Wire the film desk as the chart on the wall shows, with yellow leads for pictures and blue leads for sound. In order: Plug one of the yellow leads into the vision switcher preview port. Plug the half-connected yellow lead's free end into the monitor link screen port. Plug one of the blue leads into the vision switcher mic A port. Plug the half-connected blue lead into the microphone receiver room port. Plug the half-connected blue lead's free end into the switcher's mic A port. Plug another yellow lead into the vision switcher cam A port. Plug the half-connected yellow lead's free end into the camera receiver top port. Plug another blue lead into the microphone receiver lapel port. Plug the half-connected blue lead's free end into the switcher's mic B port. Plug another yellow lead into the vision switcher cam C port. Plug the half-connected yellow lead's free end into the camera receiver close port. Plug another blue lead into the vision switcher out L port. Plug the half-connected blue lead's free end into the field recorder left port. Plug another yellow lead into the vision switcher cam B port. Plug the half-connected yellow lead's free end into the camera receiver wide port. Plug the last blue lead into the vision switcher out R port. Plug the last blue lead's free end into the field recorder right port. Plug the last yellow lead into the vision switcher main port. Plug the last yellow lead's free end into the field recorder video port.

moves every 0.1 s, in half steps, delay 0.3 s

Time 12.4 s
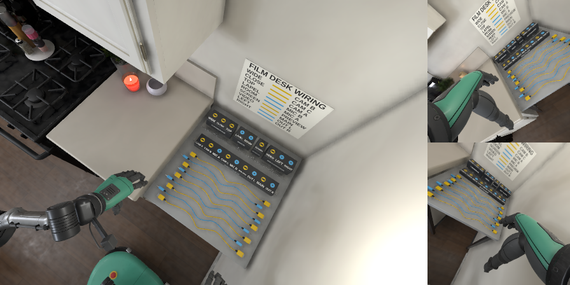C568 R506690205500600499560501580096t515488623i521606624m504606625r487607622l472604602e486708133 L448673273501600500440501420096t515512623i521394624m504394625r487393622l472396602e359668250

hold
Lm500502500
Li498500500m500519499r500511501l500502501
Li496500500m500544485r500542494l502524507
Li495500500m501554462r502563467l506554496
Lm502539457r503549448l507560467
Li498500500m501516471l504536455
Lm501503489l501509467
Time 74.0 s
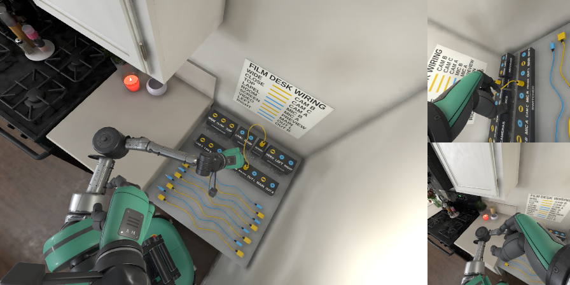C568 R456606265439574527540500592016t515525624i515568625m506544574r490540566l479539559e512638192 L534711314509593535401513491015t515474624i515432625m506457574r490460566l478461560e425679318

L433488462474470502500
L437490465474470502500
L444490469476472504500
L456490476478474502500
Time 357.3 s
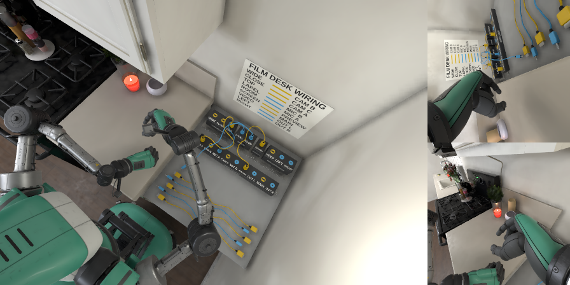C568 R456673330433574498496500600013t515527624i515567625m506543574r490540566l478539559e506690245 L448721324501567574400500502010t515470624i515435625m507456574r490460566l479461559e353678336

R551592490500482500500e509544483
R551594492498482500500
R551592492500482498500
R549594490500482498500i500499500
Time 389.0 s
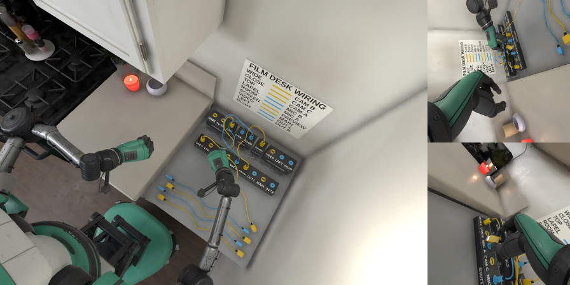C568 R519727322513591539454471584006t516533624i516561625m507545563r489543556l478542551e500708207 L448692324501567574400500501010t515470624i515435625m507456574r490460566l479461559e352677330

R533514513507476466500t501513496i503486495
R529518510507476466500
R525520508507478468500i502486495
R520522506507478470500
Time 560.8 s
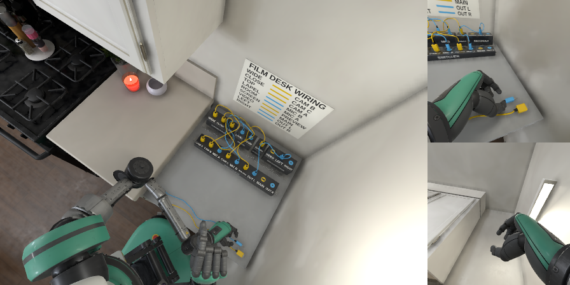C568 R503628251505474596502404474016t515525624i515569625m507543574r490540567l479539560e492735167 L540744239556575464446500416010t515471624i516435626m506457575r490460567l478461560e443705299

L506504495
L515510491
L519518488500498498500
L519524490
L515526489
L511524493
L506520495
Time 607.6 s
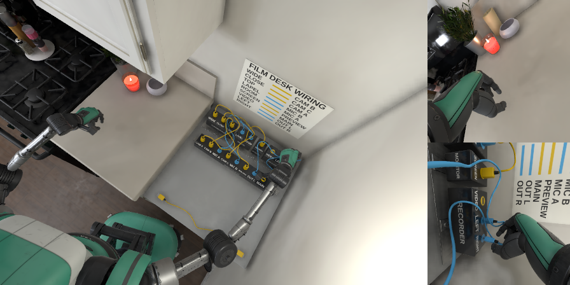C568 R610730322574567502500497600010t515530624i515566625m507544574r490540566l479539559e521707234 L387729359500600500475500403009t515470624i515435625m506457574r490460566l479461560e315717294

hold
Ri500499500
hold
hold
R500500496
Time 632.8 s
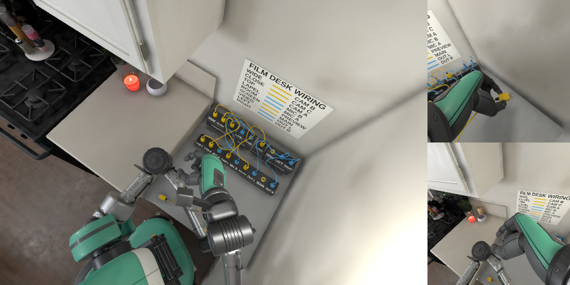C568 R492629287439574527541500591010t515529624i515565626m506543574r490540566l478539559e517658196 L553731245541590487421528445006t516468624i516439625m506455562r490457556l478458551e463691306

L523486556532524505500t502482494i502517494
L525488558532522505500t502479492i503520492
L525490556532522505500t502476491i503524490
L525492558532522505500t502473489i504526488
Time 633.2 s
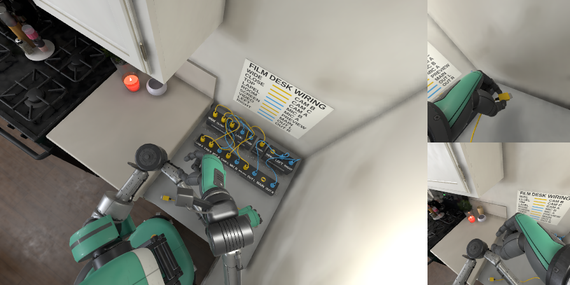C568 R492629287439574527541500591010t515529624i515565626m506543574r490540566l478539559e517658196 L559727257537593502412535467006t517468624i517439625m506455562r490457556l478458551e458686308

L525494558532522505500t503471488i501530486
L525496556532522505500t506470486i499531484
L523500556532524505500t508469486i502530485e494490501
L523502556532524505500e494490499
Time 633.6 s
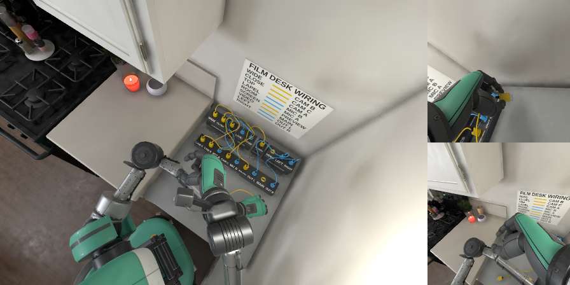C568 R492629287439574527541500591010t515529624i515565626m506543574r490540566l478539559e517658196 L564726270534592518407537490005t514467624i521439626m506455562r490457556l478458551e455684309

L523504556532522503500e498494500
L522508554532522503500
L520512550532522505500
L518514544532522505500
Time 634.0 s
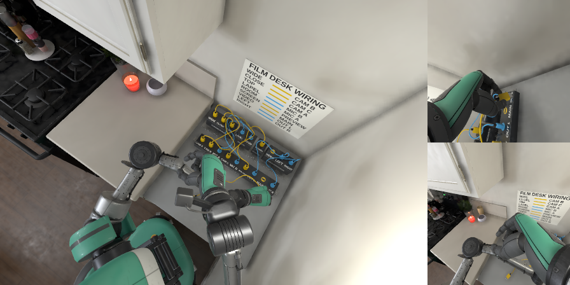C568 R491629287439574527541500591010t515529624i515565626m506543574r490540566l478539559e517658196 L569726283535588533406532514005t518467624i516439625m506455562r490457556l478458551e454682310

L517516540534524505500t501470486
L513518533534524505500
L512518527532522505500
L508520523528520504500t498477491i504523490
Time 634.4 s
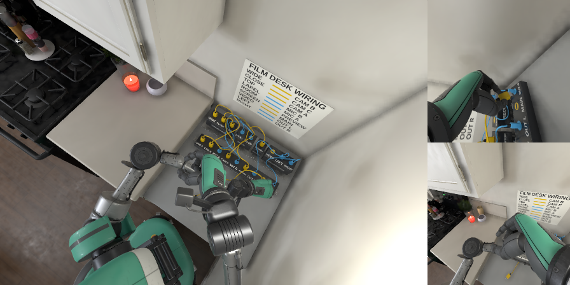C568 R492629287439574527541500591010t515529624i515565626m506543574r490540566l478539559e517658196 L573728294539580547409523536005t520467624i516439625m506455562r490457556l478458551e454682309

L505522516524518504500t497485495i503516495l500500499
L503520512516512503500t496487496i502514496
L501516506510506501500e506498497
L502512504t499486496i502516495
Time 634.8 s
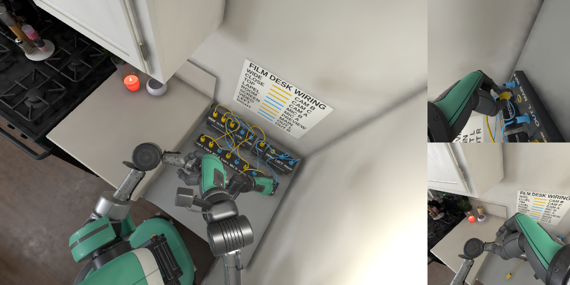C568 R492629287439574527541500591010t515529624i515565626m506543574r490540566l478539559e517658196 L576732300544569557416510553005t520467624i515439625m506455562r490457556l478458551e455682309

L502508500
L500504500
hold
hold
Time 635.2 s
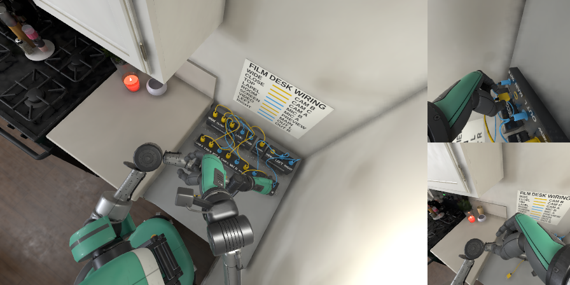C568 R492629287439574527541500591010t515529624i515565626m506543574r490540566l478539559e517658196 L577735301546566559418506557006t516468624i515438626m506455562r490457555l478458550e456682308

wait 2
L502504502500502498500
L504510502
L502510502498502498500
L500506500
L500504500
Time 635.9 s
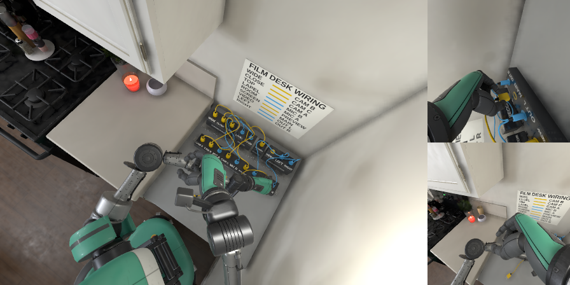C568 R491629287439574527541500591010t515529624i515565626m506543574r490540566l478539559e517658196 L577736301547566559418506558006t516468624i515438626m506455562r490457555l478458550e456683308

L500504500
L498504500
hold
L496500502
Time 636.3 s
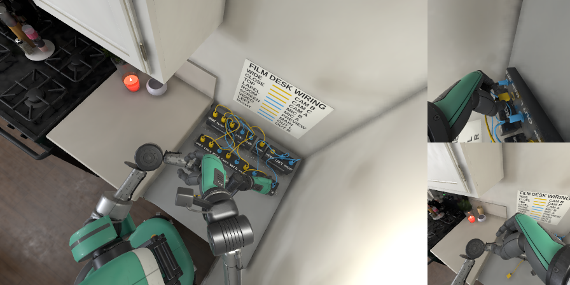C568 R492629287439574527541500591010t515529624i515565626m506543574r490540566l478539559e517658196 L577738302548566558419508558006t516468624i515438626m506455562r490457555l478458550e456685309

L496500502
L498500502502500502500
L500502500504500504500
L502502498505500506500
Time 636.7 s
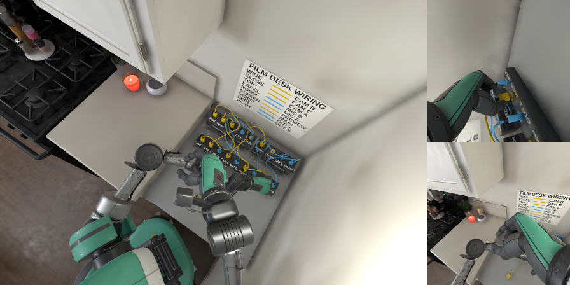C568 R492629287439574527541500591010t515529624i515565626m506543574r490540566l478539559e517658196 L577738302548566558419508558006t516468624i515438626m506455562r490457555l478458550e456685309

L502504498505500506500
L502504500503500506500l501500501
L500506502t501484495i503517494
Lt502481493i504520492
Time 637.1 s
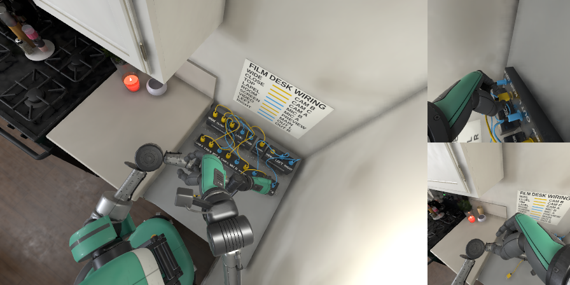C568 R491629287439574527541500591010t515529624i515565626m506543574r490540566l478539559e517658196 L577739302546566560419504558006t516468624i515438626m506455562r490457555l478458550e457684308

Lt502478492i504523491
Lt502475490i504526489
Lt503472489i505529487
Lt504470487i506531485
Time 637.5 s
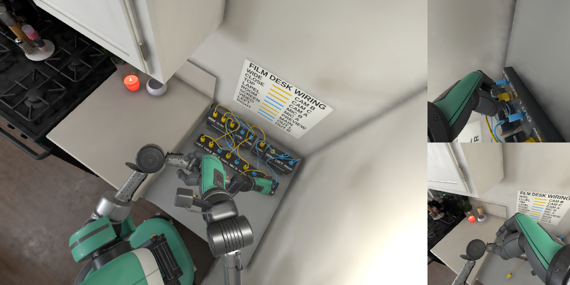C568 R491629287439574527541500591010t515529624i515565626m506543574r490540566l478539559e517658196 L577739302545566561419501559006t516468624i516438626m506455562r490457556l478458551e458683307

hold
hold
L500504500
L500506500502496502500
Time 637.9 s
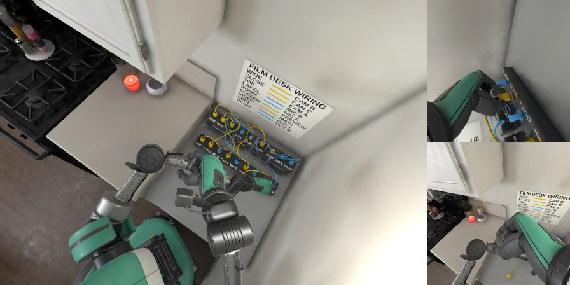C568 R491629287439574527541500591010t515529624i515565626m506543574r490540566l478539559e517658196 L577739302545566560419501559005t516467624i516439626m506455562r490457556l478458551e458683307

L498508502500490502500
L498510504
L496512506500502500500
L496514506500502500500
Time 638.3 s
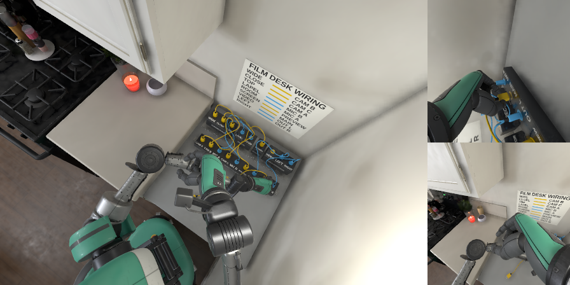C568 R491629287439574527541500591010t515529624i515565626m506543574r490540566l478539559e517658196 L577739302544566561418501558005t516467624i515439625m506455562r490457556l478458551e458683307

L498516506500488502500
L499516506500484502500
L498518506500496502500
L495520508500504502500
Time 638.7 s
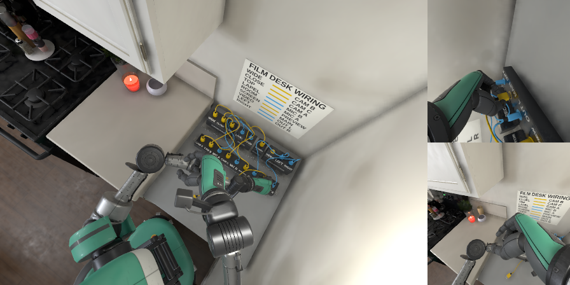C568 R491629287439574527541500591010t515529624i515565626m506543574r490540566l478539559e517658196 L577739302544565562418501557005t516467624i515438626m506455562r490457556l478458551e458684308

L495520510500504504500
L495522510
hold
hold
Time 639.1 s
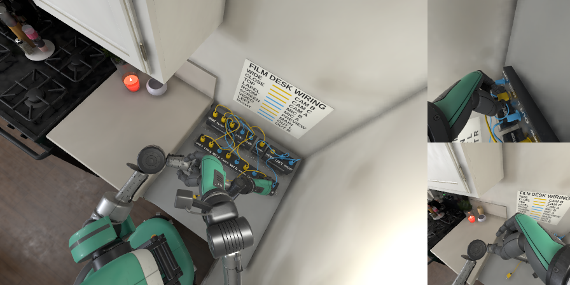C568 R491629287439574527541500591010t515529624i515565626m506543574r490540566l478539559e517658196 L577739302541565564415502553005t515466624i515438626m506455562r490457556l478458551e459684307

L499512506
hold
hold
hold
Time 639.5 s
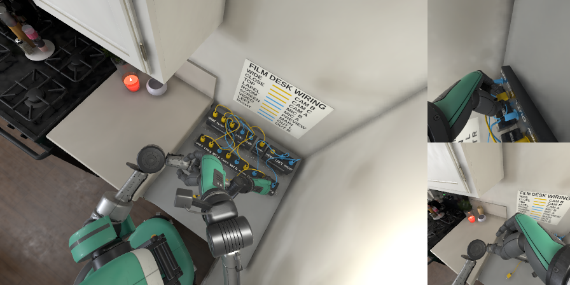C568 R491629287439574527541500591010t515529624i515565626m506543574r490540566l478539559e517658196 L576741302541566563416501554005t514466624i515438626m506455562r490457556l478458551e458685308

hold
hold
hold
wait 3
Lt507471487
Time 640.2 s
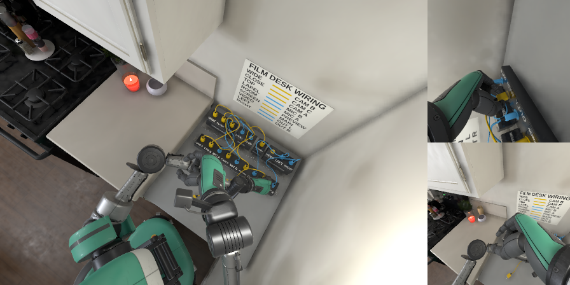C568 R491629287439574527541500591010t515529624i515565626m506543574r490540566l478539559e517658196 L576741302541566563416501554005t514466624i515438626m506455562r490457556l478458551e459685308

hold
hold
hold
hold
hold
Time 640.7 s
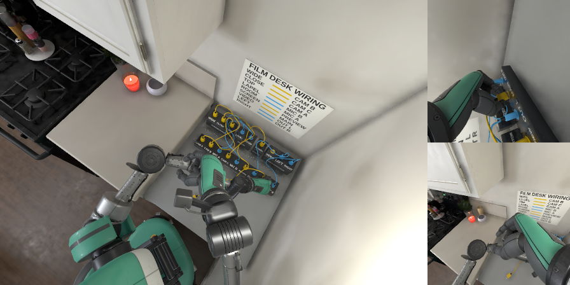C568 R491629287439574527541500591010t515529624i515565626m506543574r490540566l478539559e517658196 L576740302541566563416501554005t516466624i515438626m506455562r490457556l478458551e459684308

hold
hold
hold
hold
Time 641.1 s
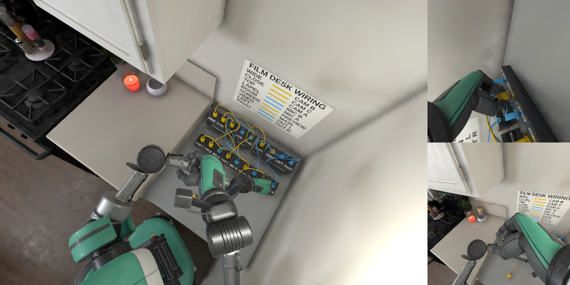C568 R491629287439574527541500591010t515529624i515565626m506543574r490540566l478539559e517658196 L576740302541566563416501554005t516467624i515438626m506455562r490457556l478458551e459684308

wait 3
L500508502
L500504500t504478492i505525490
L500504500t501492498i501509498
Lt499500500i500499500
Lt500501500i500499500
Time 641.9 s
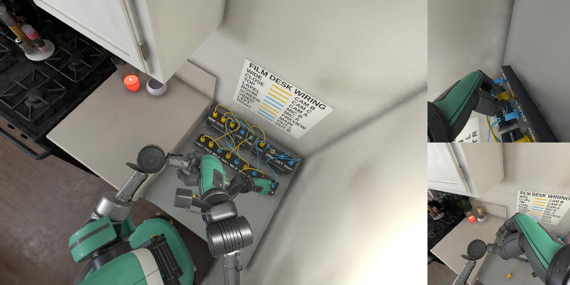C568 R491629287439574527541500591010t515529624i515565626m506543574r490540566l478539559e517658196 L576740302541566563416501554005t516467624i515438626m506455562r490457556l478458551e459684308

Lt500501500i500499500
Lt501502499i500499499
Lt500505499i500496499m500500502r500501501l500501501
Lt500505500r500501502
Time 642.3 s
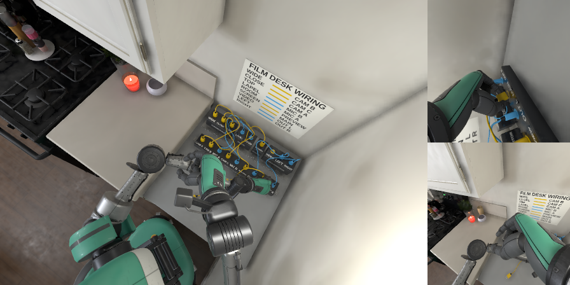C568 R491629287439574527541500591010t515529624i515565626m506543574r490540566l478539559e517658196 L576741302540566563416500554008t516469624i515435626m506455562r490457556l478458551e459684307

L500496500t499503501i500498500m500500505r500502506l501502505
L502490498m500500506r500501504l501501504
L504484498i500501500m500501504r500501507
L504480498m500500502r500501505l500500502
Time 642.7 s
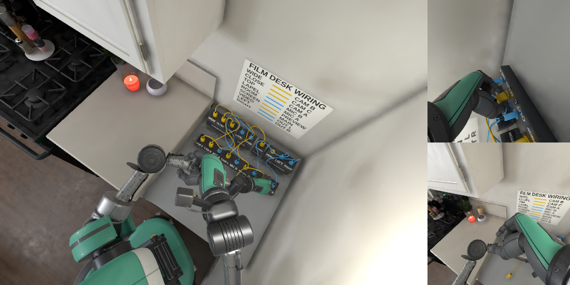C568 R491629287439574527541500591010t515529624i515565626m506543574r490540566l478539559e517658196 L576741303540566563416500554013t516472624i515433625m506455563r490457556l478459551e459684307

L504478498m500500502r500501503e501484494
L504480498r500500501l500500502e501484492
L502486498m500500502r500500501
L500492500m500500502l500500502
